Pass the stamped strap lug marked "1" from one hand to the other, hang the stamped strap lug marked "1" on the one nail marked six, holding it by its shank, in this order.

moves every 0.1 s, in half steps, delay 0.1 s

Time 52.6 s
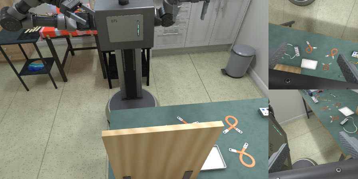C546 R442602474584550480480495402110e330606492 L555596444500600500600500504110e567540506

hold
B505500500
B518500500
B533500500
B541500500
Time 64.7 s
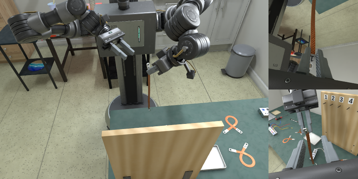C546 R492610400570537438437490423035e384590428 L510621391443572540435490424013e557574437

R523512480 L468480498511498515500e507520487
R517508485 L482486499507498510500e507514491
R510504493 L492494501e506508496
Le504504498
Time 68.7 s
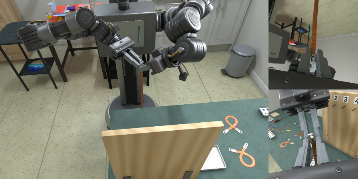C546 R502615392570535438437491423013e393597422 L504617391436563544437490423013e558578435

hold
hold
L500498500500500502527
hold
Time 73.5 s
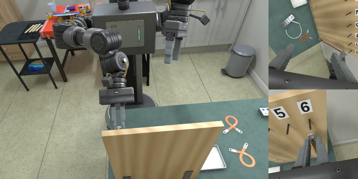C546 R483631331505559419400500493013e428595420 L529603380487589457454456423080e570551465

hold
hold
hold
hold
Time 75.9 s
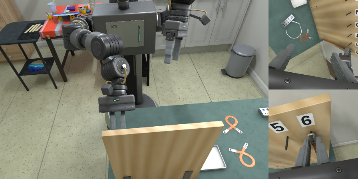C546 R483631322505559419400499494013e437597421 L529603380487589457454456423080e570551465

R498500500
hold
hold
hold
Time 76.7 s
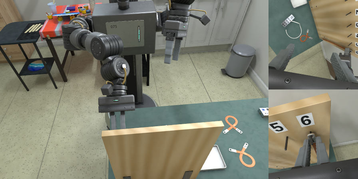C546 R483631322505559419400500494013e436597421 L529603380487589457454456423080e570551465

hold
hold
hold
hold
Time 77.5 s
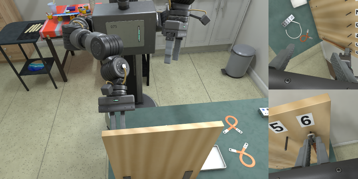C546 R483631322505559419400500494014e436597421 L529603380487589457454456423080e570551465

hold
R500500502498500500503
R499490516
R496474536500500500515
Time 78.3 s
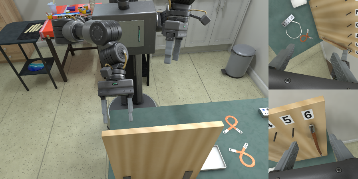C546 R483623335505558419400500494073e429591422 L529603380487589457454456423080e570551465

R495460577502500500500e477428538
R496474556e488442533
R496486530e496464522
hold
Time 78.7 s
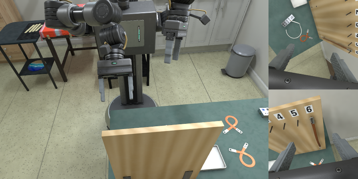C546 R482615349505558419400500494080e423578428 L529603380487589457454456423080e570551465

hold
hold
hold
hold
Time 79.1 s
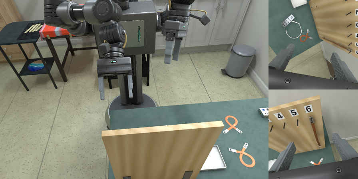C546 R481615349505558419400500494080e423576430 L529603380487589457454456423080e570551465

R500500502
hold
hold
hold
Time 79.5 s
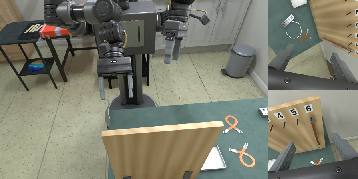C546 R481615350505558419400500494080e423576430 L529603380487589457454456423080e570551465

hold
hold
hold
hold
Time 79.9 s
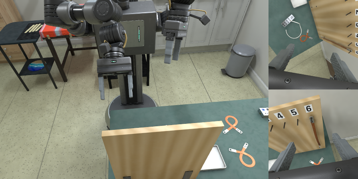C546 R481615350505558419400500494080e423576430 L529603380487589457454456423080e570551465

hold
hold
hold
hold
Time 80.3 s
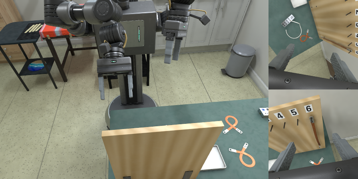C546 R481615350505558419400500494080e423576430 L529603380487589457454456423080e570551465

done
